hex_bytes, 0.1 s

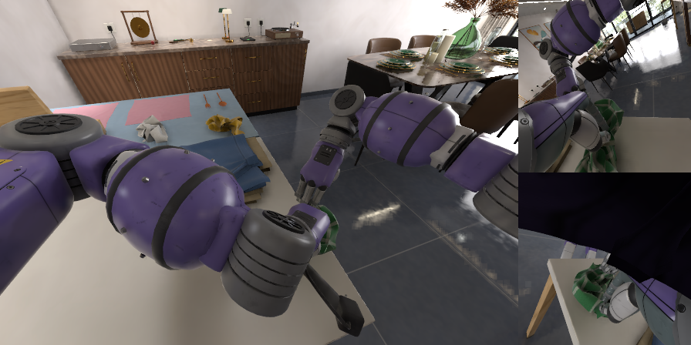R 129 362 296, -6 99 -8, -60 -10 -80, 0, tips 14 46 121, 17 58 125, 4 55 123, -13 53 122. L 89 360 184, 7 99 10, -53 12 -84, 0, tips 14 -43 122, 17 -58 125, 4 -57 124, -13 -54 122. Base. Head 4 42. Camera 1258, 0 67 74, 100 0 0

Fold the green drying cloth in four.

7FE80478C7DD7D78CCFFF8008008008008008008008008008008008007B87F779A83F817834FFF800800800800800800800800800800800800800800800800800
